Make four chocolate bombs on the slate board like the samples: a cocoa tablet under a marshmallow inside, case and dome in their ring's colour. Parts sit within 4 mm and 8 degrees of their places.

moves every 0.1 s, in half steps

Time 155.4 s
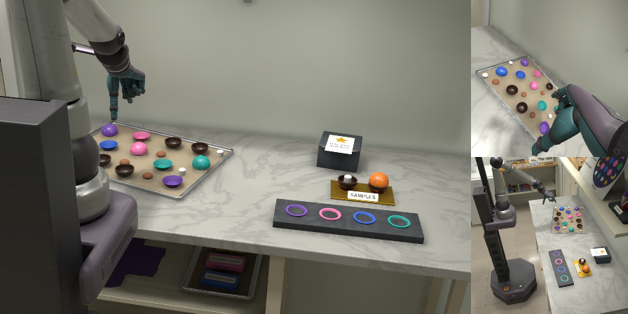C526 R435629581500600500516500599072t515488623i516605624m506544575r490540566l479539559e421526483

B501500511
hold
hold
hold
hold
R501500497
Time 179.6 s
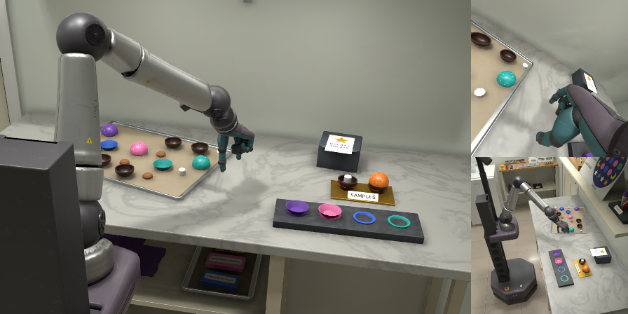C526 R502667588500600500550500587045t515506624i515588626m506544574r490540566l478539559e429570518

R379502568
R379504570500496500500
R381504569500496500500
R379506570500494500500e422526520
R381504569e421532521
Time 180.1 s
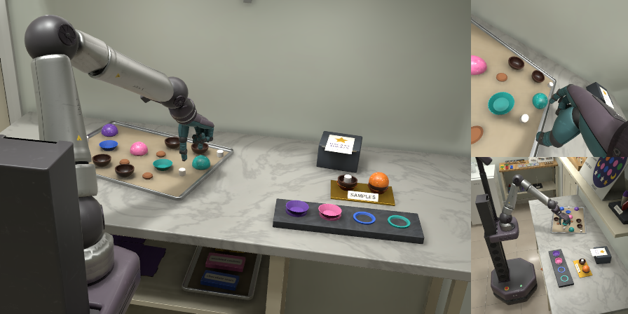C526 R475668603501600500547500588045t515506624i515588626m506544574r490540566l478539559e413573520

R379506568501494502500e419536521
R381508569e422542520
R381510567501496502500
R381510569500496500500
R381510569500494500500
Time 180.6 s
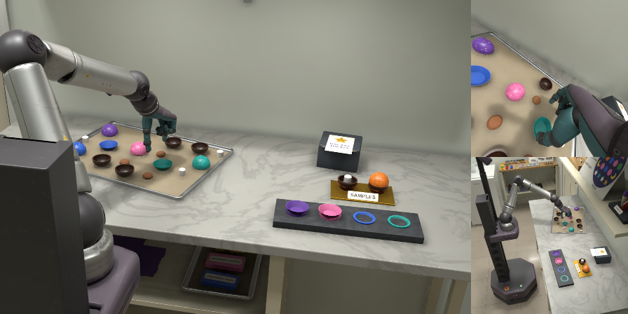C526 R448670619500600500544500590045t515506624i515588626m506544574r490540566l478539559e396582524

R381512569
R383516566500496500500e436564522
R383518566500496500500e440568523
R390520562503496501500e448568523
R400524557503496501500
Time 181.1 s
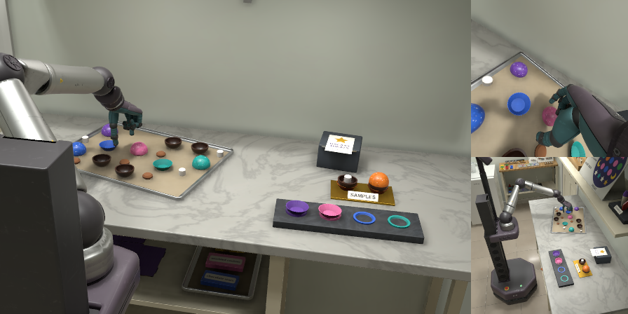C526 R424673633501600499541500591045t515506624i515588626m506544574r490540566l478539559e382596529

R425528542
R450530528500498500500
R477522514
hold
R499502498
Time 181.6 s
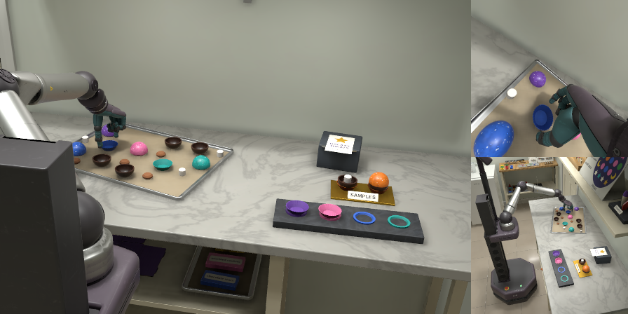C526 R411679640500600500540500592045t515506624i515588626m506544574r490540566l478539559e378604532

hold
hold
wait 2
R506498498
hold
hold
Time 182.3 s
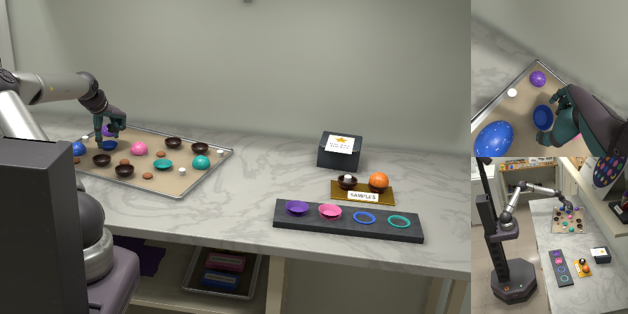C526 R411679640500600500540500592045t515506624i515588626m506544574r490540566l478539559e378604532

hold
hold
R501510497
R499522498
R501528497
R501520497
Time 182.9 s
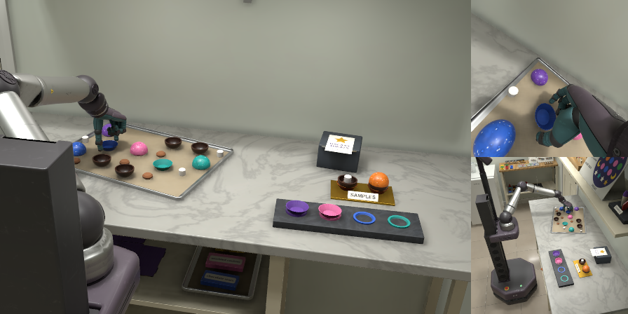C526 R410683640500600500540500592045t515506624i515588626m506544574r490540566l478539559e378605533

R503510497
hold
R501500497
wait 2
Rt500506500i500497500
hold
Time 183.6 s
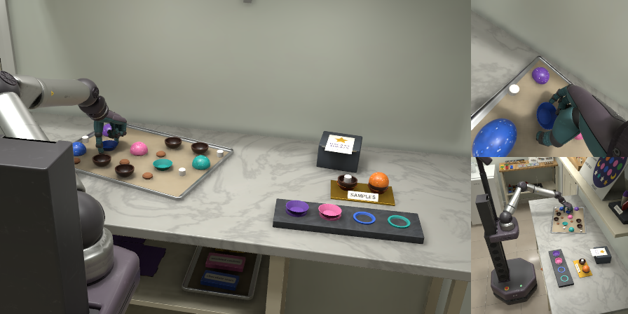C526 R411684640500600500540500592042t515509624i515587626m506544574r490540566l478539559e378605533

hold
Ri500497500
Ri500497500
Ri500497500
Ri500500499
Rt500501500i500500499m500500499r500500499
Ri500499500m500499500r500501500
Rr500500499
R501486497m500500501r500500501
R503464497
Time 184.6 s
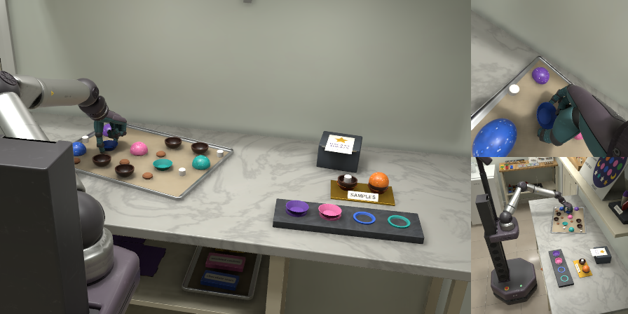C526 R411684640500600500540500592034t515513624i515581626m506543574r490540565l478539559e378605533

R521444487
R550436472
R582442455500502500500e527446479
R604450444500504500500
R615460439500506500500
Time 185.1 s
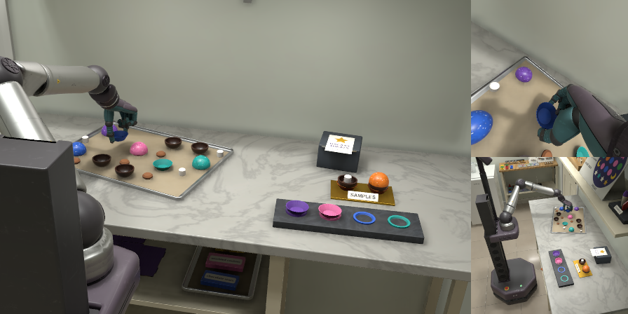C526 R422672634500600500541500591035t515513624i515581626m506544574r490540566l478539559e383595529

R620468435500506500500
R620474435500506500500
R620478435500506500500
R620480435e558454486
R619480433500504500500e561460487
